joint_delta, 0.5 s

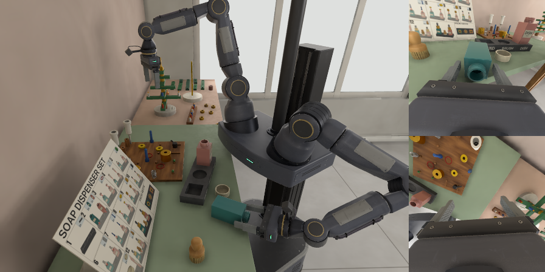R joints 24 4 0 92 -19 76 -21, 367 -434 307, 0 0 -100, 0 -100 0, 110. L joints 107 90 59 114 -20 40 -116, 349 222 29, 53 -84 -14, -85 -53 0, 74. Torso joints 520. Base. Camera 768 644 672, -47 -73 -50, -84 54 0

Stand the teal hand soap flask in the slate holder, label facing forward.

L483508493504496476504471
